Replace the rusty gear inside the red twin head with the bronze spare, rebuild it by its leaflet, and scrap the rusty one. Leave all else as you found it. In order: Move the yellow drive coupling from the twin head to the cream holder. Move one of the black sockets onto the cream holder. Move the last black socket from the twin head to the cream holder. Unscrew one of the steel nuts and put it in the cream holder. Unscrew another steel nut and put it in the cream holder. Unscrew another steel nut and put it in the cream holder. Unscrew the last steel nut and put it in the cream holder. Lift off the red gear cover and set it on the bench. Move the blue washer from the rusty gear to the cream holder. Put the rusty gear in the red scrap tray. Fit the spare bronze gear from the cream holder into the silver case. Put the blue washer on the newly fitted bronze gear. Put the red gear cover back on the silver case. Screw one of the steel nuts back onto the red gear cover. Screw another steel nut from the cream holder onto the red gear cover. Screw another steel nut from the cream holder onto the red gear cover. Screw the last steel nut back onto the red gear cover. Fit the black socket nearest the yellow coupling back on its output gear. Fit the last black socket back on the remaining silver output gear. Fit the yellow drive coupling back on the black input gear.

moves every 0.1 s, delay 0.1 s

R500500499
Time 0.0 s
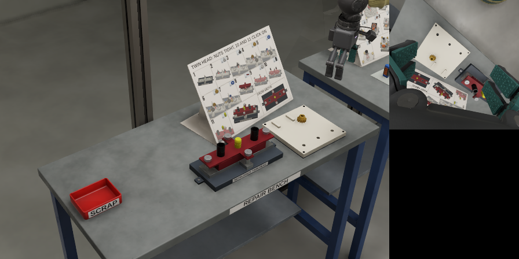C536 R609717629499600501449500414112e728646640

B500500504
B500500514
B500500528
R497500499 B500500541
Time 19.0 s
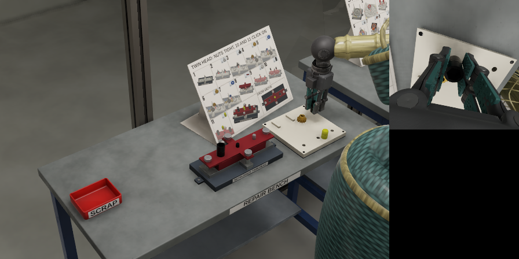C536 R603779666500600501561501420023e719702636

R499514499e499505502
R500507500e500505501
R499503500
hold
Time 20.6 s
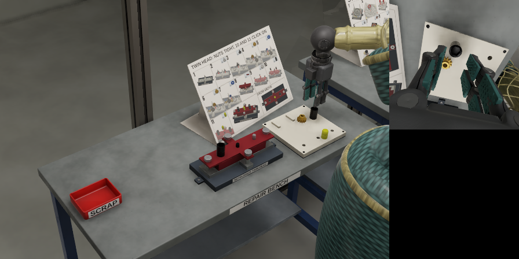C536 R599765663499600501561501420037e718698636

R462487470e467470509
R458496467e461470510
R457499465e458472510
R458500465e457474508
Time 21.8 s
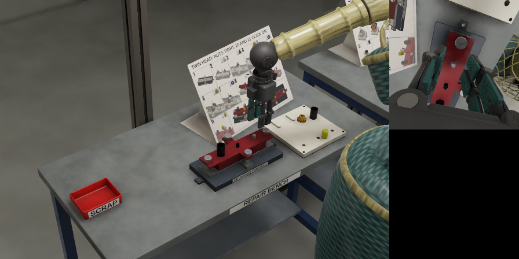C536 R546760620501600501561500420037e661665643

R457500466e449489493
R458501466e449491491
R458501466e449492489
R462504469e454496490
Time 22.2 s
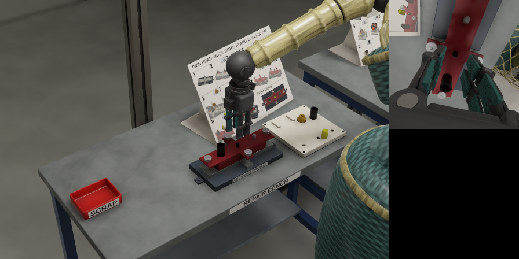C536 R528760606501600501561500420037e638660640

R470508475e463500492
R481513485e475503496
R492517494e486506500
R498520500e493508503
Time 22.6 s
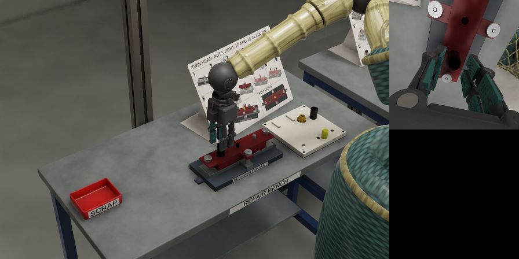C536 R517764597501600501561500420037e621659636

R500521501e494509504
R500516500e495507503
R500507499e498503501
hold
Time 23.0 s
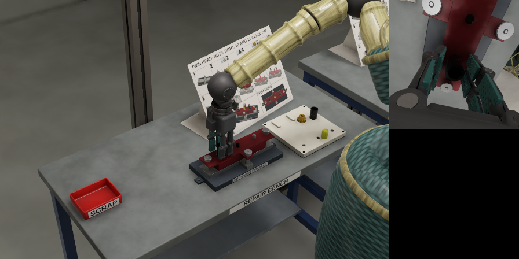C536 R516772597500600501561500420037e617662638

hold
hold
R500500501500501500462
hold
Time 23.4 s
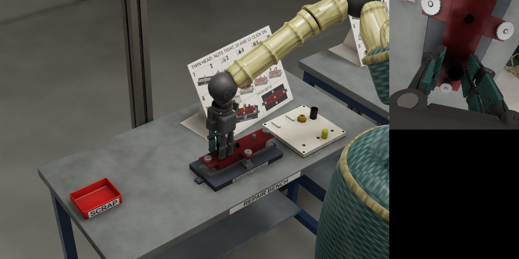C536 R517772597500600501560500420037e617662638

hold
hold
R500497499
R500493499
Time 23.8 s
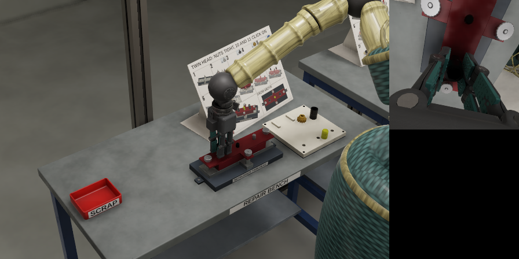C536 R517772597500600501560500420023e618662638

R499488499
R499484499
R504483502e511496500
R513483508e521497504
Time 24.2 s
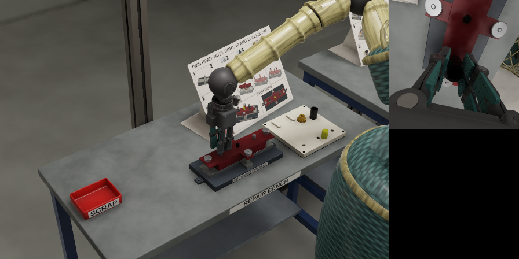C536 R517767597500600501560501420023e619660637

R526487515e533498507
R537492522e544501509
R543497526e550505510
R544499527e552507509
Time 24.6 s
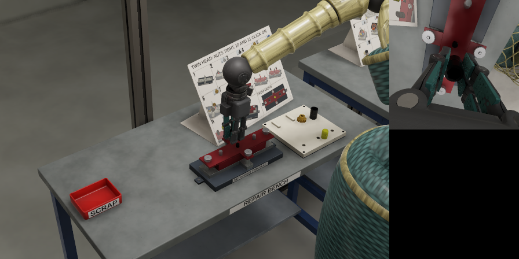C536 R529762604499600501560501420023e633660639

R545500526e553509508
R544499526e553511506
R545499527e554513503
R546500527e555516501
